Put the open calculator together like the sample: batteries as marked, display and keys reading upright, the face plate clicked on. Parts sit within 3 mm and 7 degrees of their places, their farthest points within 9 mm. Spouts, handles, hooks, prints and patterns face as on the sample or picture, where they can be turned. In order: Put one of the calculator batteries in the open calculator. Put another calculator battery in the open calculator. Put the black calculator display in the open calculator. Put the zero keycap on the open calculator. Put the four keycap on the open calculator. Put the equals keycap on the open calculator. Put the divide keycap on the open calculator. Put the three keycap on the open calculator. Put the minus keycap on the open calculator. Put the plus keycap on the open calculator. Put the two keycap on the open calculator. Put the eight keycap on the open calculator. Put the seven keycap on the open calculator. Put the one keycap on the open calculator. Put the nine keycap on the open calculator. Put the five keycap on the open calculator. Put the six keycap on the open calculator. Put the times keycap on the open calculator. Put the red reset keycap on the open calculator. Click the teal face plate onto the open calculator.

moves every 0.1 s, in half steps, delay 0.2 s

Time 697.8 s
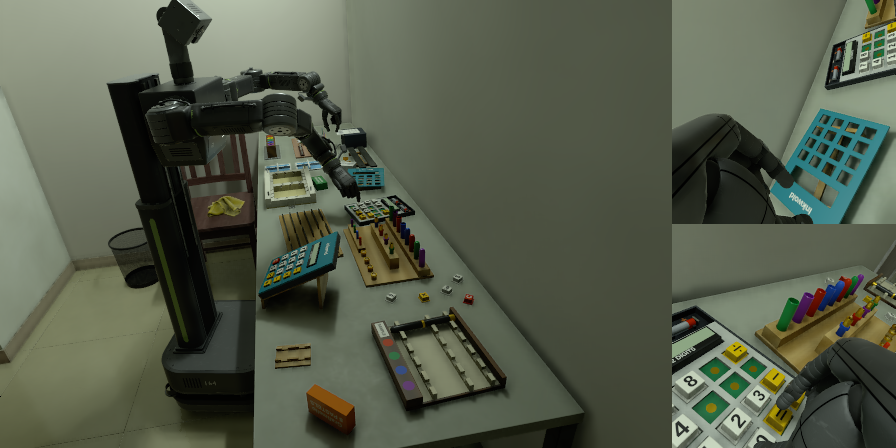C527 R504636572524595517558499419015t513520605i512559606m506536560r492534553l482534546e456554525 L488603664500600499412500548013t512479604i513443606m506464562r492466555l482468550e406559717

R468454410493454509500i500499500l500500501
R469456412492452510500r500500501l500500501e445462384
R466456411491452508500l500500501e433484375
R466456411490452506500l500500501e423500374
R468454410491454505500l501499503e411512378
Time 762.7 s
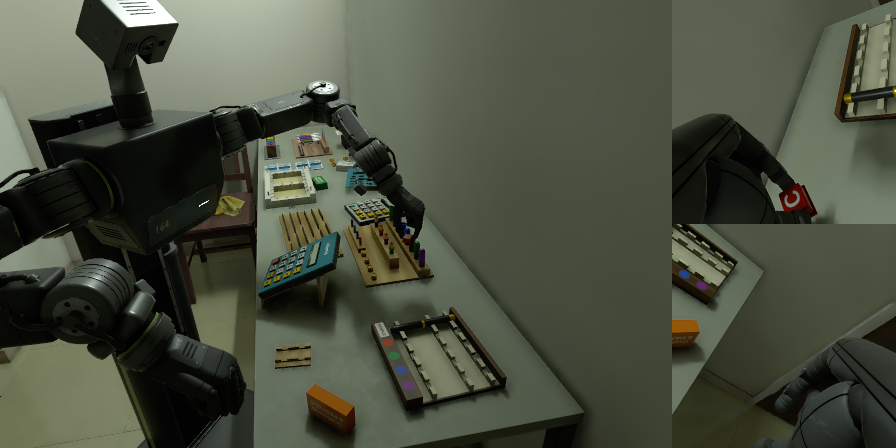C527 R457602338500600500600500497014t513521605i513558606m506536562r492533555l482533550e359556333 L535620471500600500415500553008t512476604i513447605m506463556r492466550l482466546e486553550

B492514506
B485525511
B479534516
B474542520
B470548523
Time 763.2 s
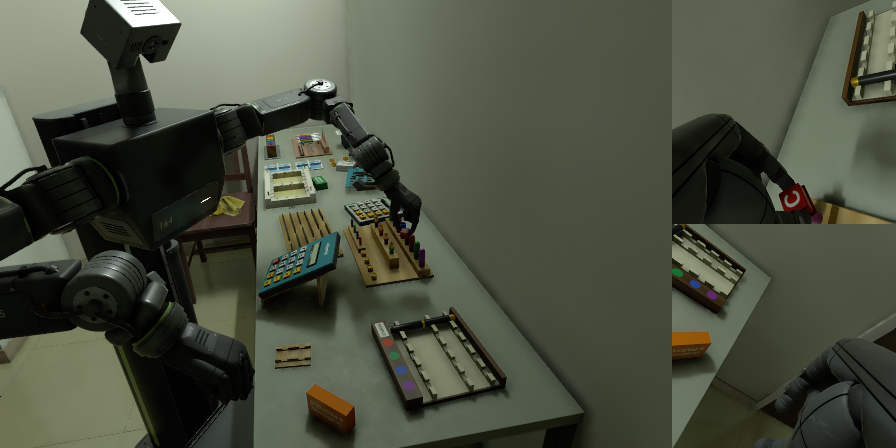C527 R460602350500600500600500500014t513521605i513558606m506536562r492533555l482533550e362556343 L533620486500600500414500551008t512476604i513447605m506463556r492465550l482466546e482554564

B467553525
B465556526
B464558527
B464557527
B466555526
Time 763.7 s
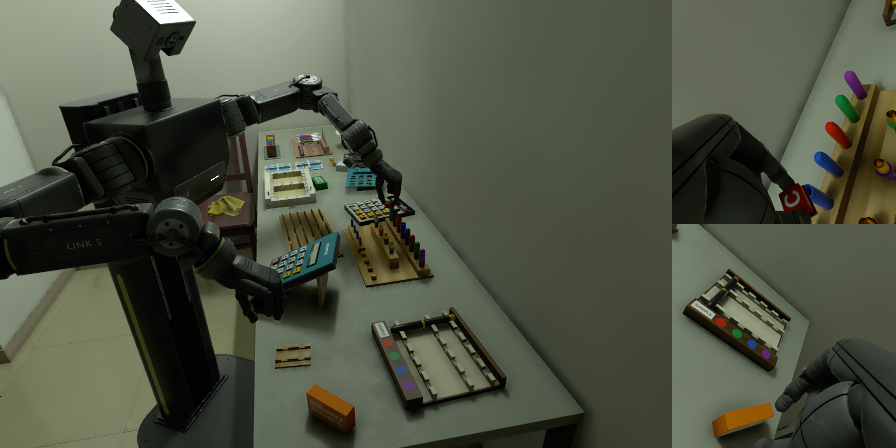C527 R466602390500600500600500509014t513521605i513558606m506536562r492533555l482533550e369556373 L527620532500600500409500542008t512476604i513447605m506463556r492466550l482466546e469553605

B469551524
B472545522
B476538518
B482530514
B488520509
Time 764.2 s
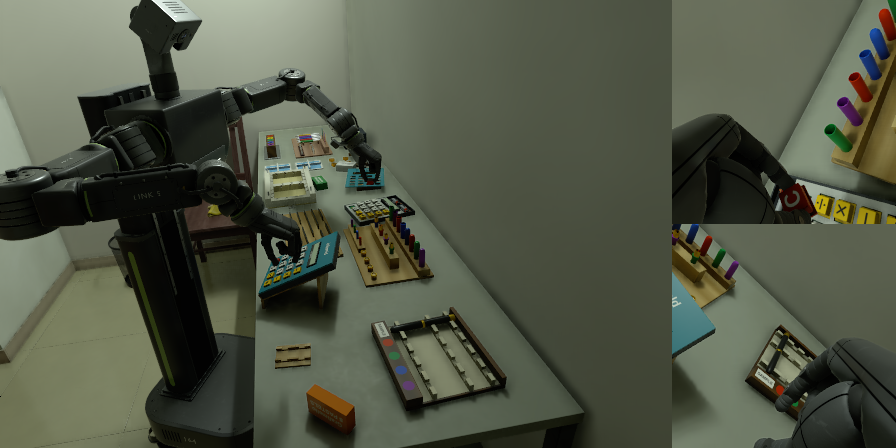C527 R469602430500600500598500518014t513521605i513558606m506536562r492533555l482533550e374556402 L516620577500600500406500534008t512476604i513447605m506463556r492465550l482466546e453553641

B494510505
hold
hold
hold
hold
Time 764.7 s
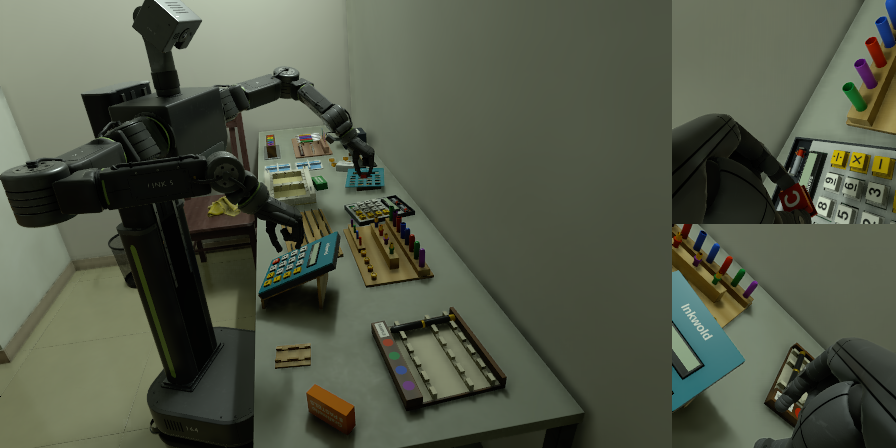C527 R469602435500600500598500519014t513521605i513558606m506536562r492533555l482533550e375556408 L515620582500600500406500533008t512476604i513447605m506463556r492466550l482466546e450553648

hold
Lt501493498l500500499
hold
hold
L494508501495514503500
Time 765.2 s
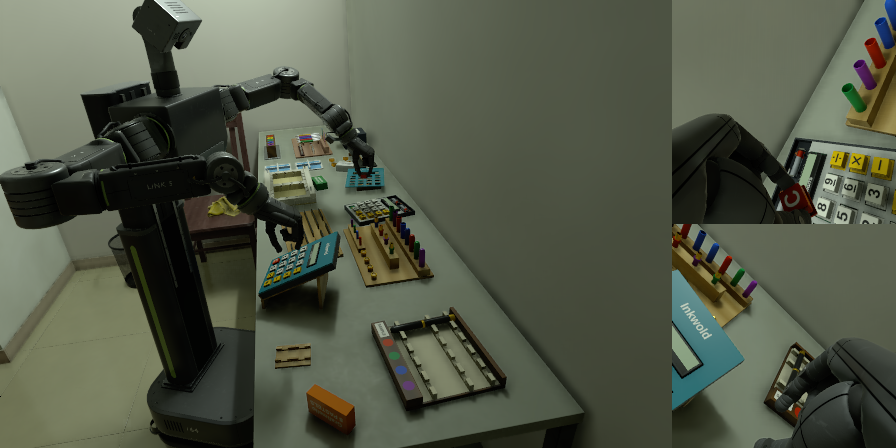C527 R469602435500600500598500519014t513521605i513558606m506536562r492533555l482533550e375556408 L515620582500600500406500533008t512475604i513447605m506463556r492466550l482466545e449553648

L487518505489528504500e481520516
L482528508485540506500
L480534510483544507500
L477540509485544509500
L477546509485542509500
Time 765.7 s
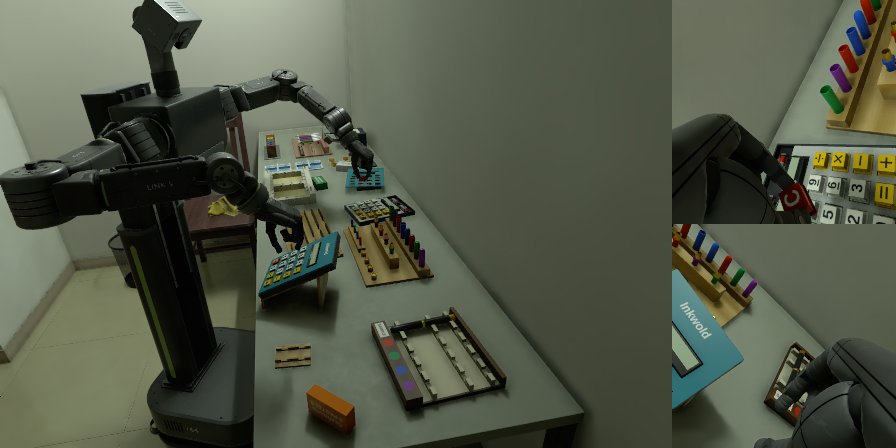C527 R469602435500600500598500519014t513521605i513558606m506536562r492533555l482533550e374556408 L512624583495600493414499551008t513475604i513447605m506463556r492465550l482466545e446556651

L475548508486542511500
L476548510486542511500
L476544507487544513500
L478542506487544513500
L481538504488544514500
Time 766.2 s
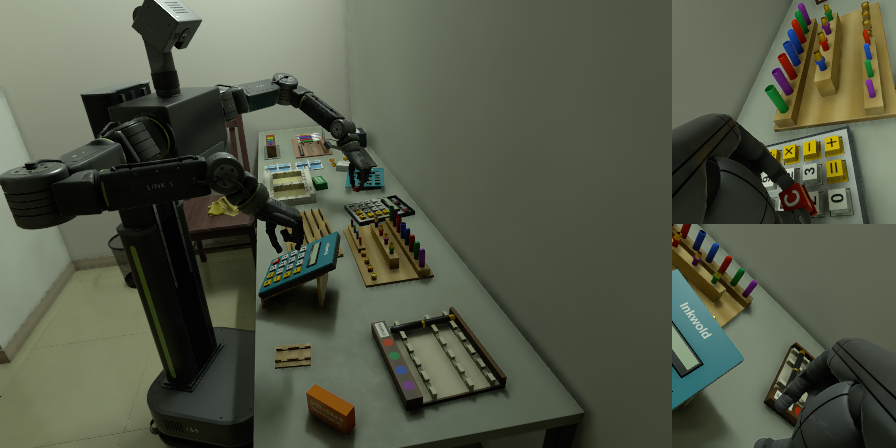C527 R469602435500600500598500519014t513521605i513558606m506536562r492533555l482533550e374556408 L507634585484598487434499575008t513475604i513447605m506463556r492465550l482466545e447560650

L486536504489544513500
L491532501490544515500
L495528499492542514500
L497518499494530510500
L497508499
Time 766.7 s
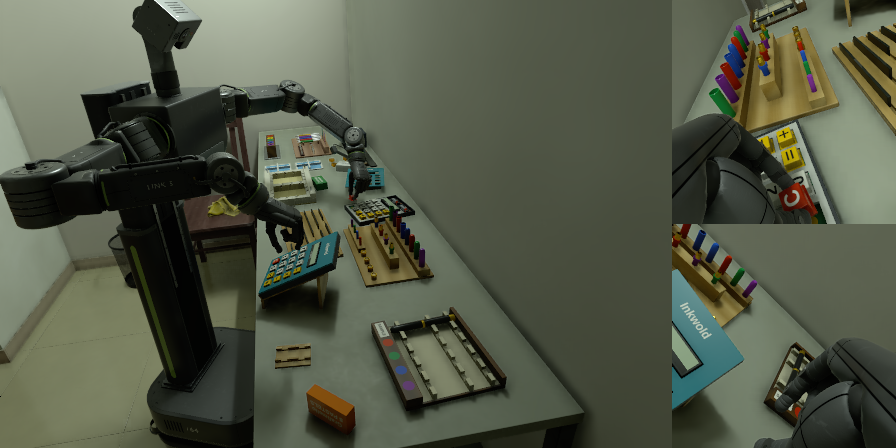C527 R469602435500600500598500519014t513521605i513558606m506536562r492533555l482533550e374556408 L504642585469594487461500592008t513475604i513447605m506463556r492465550l482466545e454567645

hold
hold
hold
hold
hold
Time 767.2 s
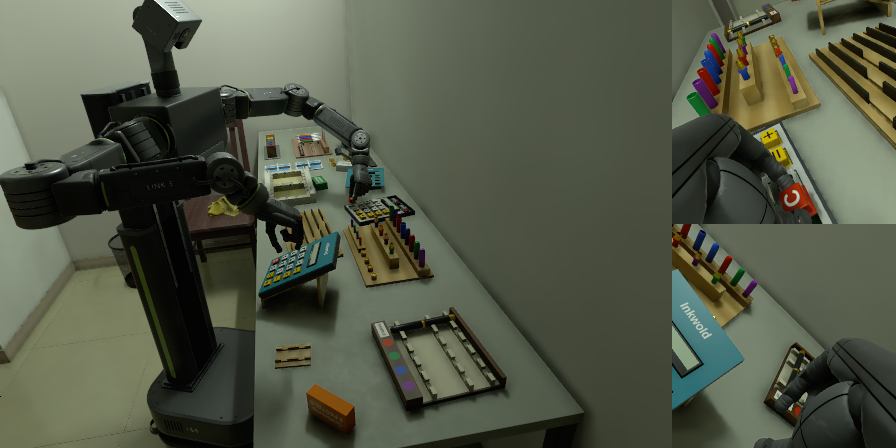C527 R469602435500600500598500519014t513521605i513558606m506536562r492533555l482533550e374556408 L504643585466593488467500594008t513475604i513447605m506463556r492465550l482466545e456568643

hold
L499498498
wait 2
L497508502500502500500e508500493
L495518503500504500500e508504490
L498524504e510510489
L499522503t501495499i501505499e508510490
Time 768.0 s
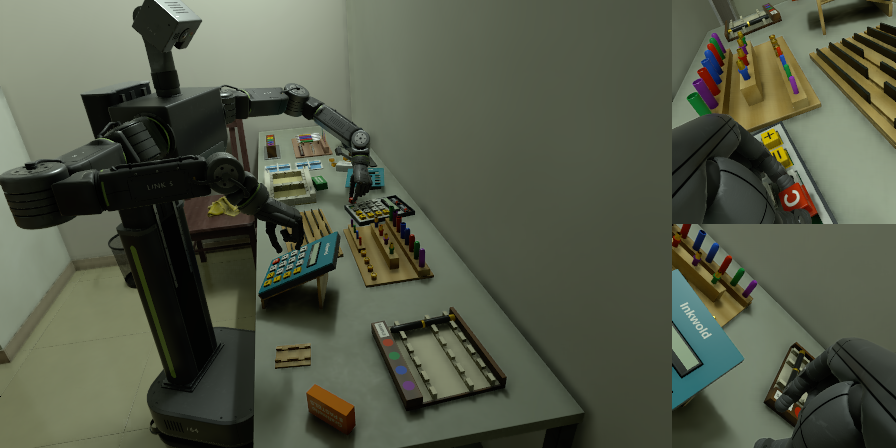C527 R469602435500600500598500519014t513521605i513558606m506536562r492533555l482533550e374556408 L504644585465593488468500595008t513475604i513447605m506463556r492465550l482466545e456568642

L499518503t500498500i500502500
L501510502t500501500i500499500
Lt500501500i500499500
Lt500502500i500498500
Lt500502500i500498500
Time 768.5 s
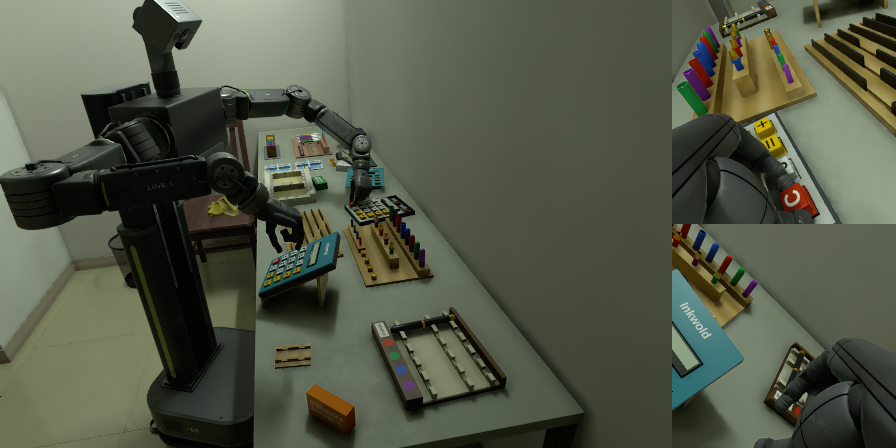C527 R469602435500600500598500519014t513521605i513558606m506536562r492533555l482533550e374556408 L504648586465593489469500595009t513476604i513446606m506463556r492465550l482466545e457570641

hold
Li500498500m500501502r500500502l500500501
Lm500501504r500500503l500500502
L498494501m500500505l500500503
L498478501m500501503l500500501
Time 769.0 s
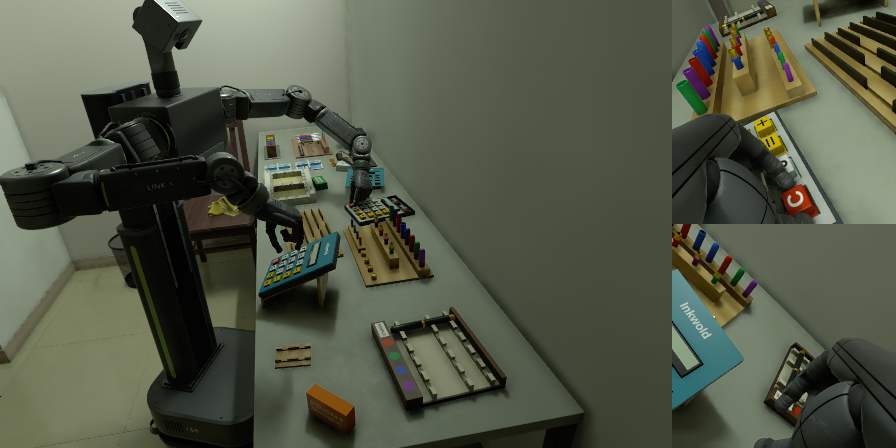C527 R469602435500600500598500519014t513521605i513558606m506536562r492533555l482533550e374556408 L504648586465593489469500595012t512478604i513444606m506463557r492466551l482466546e457570641

L498462501m499500502r500500502l500500501
L497452499l500500501
L498456501m500500501
L498472501m500500501r500500501l500500501
Lm500500501r500500501
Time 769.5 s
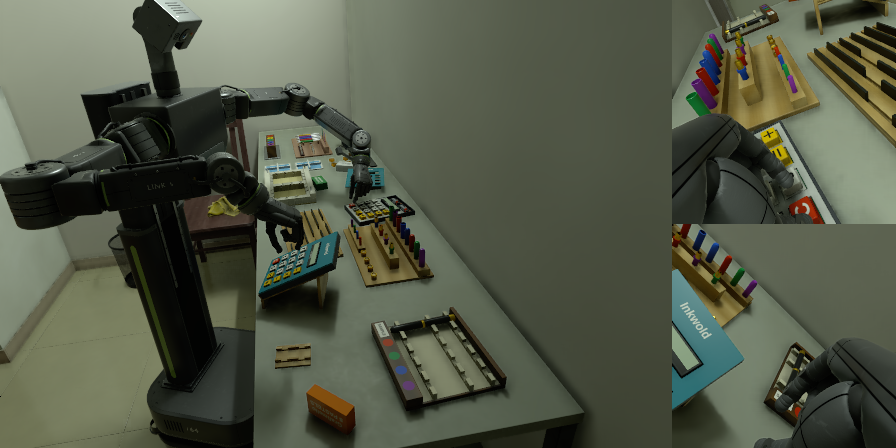C527 R469602435500600500598500519014t513521605i513558606m506536562r492533555l482533550e374556408 L504640586466593489469500595012t512478604i513443606m505464561r492466554l481466548e456567643

hold
Ll501500501
L497498499r500501501l501501502
Ll501500501
Lt500503501i500497501m500500503l500501501
Lt500511502i500487502m499500514
Lt500522501i504477501m499486533
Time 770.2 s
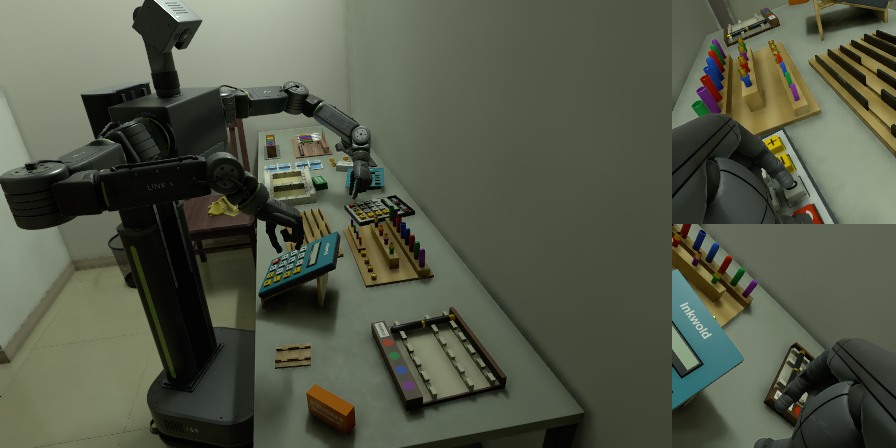C527 R469602435500600500598500519014t513521605i513558606m506536562r492533555l482533550e374556408 L504640586465593489469500595013t512479605i513442606m505464562r492466556l482467550e455566643

Lt500527498i504476498m499459539
Lt500522497i504481496m500449528
Li504490497m501464511
Lm501480501
hold
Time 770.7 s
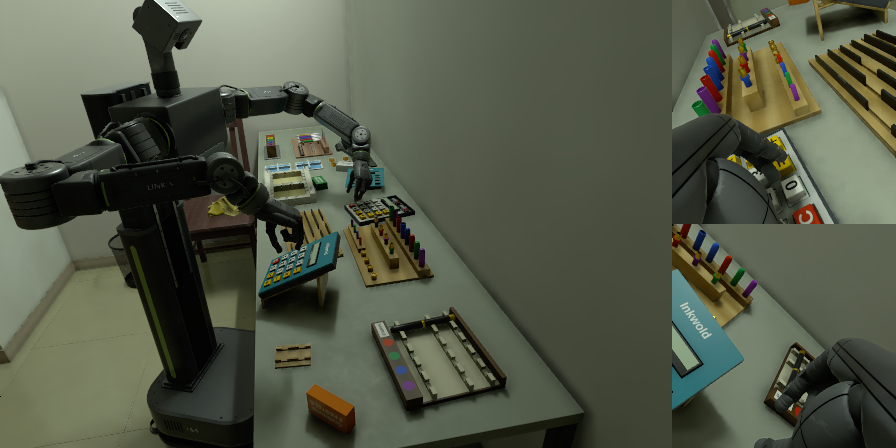C527 R469602435500600500598500519014t513521605i513558606m506536562r492533555l482533550e374556408 L504640586465593489469500595080t512509604i518415606m504418606r492467556l482467550e455566643

hold
L502496511499484498500t500499501i501500500m500501500
L503496521500468496500t500493501i501506500m500507499
L506494534501454495500t500488501i500510500m500511500
L507496540502452492500t500488501m500511500
